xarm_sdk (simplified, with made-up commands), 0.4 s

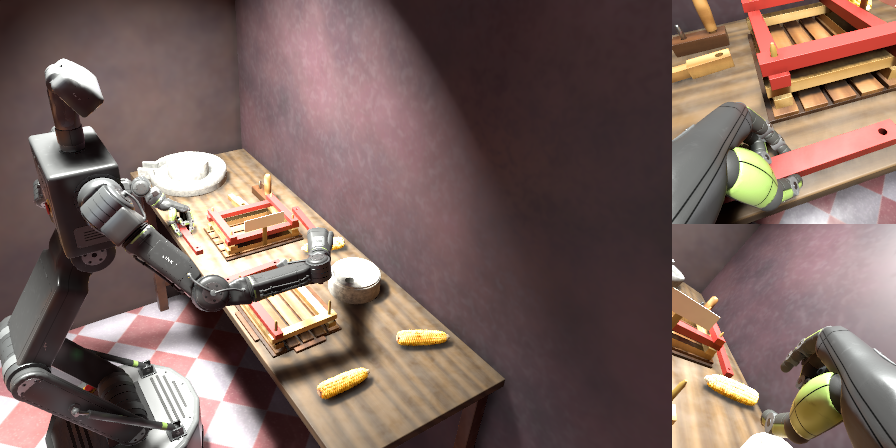R 606 -270 180, 42 54 -73, 34 65 68, 30, tips 15 16 124, 15 78 126, 6 43 74, -10 41 66, -22 39 60. L 362 241 16, 1 -49 -87, -100 -2 1, 11, tips 15 -29 124, 16 -65 125, 6 -44 72, -10 -40 63, -21 -39 57. Base. Camera -164 -1486 1175, 48 70 -53, 84 -54 5
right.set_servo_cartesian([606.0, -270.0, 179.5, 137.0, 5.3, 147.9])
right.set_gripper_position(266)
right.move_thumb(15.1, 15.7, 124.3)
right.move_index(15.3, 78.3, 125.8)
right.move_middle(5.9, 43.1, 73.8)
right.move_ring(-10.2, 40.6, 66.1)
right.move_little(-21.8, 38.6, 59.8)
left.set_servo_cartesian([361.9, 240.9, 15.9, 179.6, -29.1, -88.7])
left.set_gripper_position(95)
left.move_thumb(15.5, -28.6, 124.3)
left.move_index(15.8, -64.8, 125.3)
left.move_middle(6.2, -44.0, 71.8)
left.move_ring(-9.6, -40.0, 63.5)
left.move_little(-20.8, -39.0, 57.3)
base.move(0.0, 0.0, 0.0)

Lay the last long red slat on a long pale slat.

right.set_servo_cartesian([605.9, -270.1, 179.7, 137.0, 5.3, 147.9])
right.set_gripper_position(268)
right.move_thumb(15.2, 15.8, 124.3)
right.move_index(15.4, 78.7, 125.9)
right.move_middle(5.8, 43.2, 73.9)
right.move_ring(-10.3, 40.7, 66.2)
right.move_little(-21.5, 38.6, 59.8)
left.set_servo_cartesian([366.0, 227.3, 62.0, 179.7, -29.1, -88.7])
left.set_gripper_position(0)
left.move_thumb(16.5, -40.6, 121.3)
left.move_index(16.5, -53.0, 122.5)
left.move_middle(6.3, -44.1, 67.3)
left.move_ring(-9.5, -40.0, 58.8)
left.move_little(-20.7, -38.9, 53.7)
base.move(0.1, -0.1, 0.0)
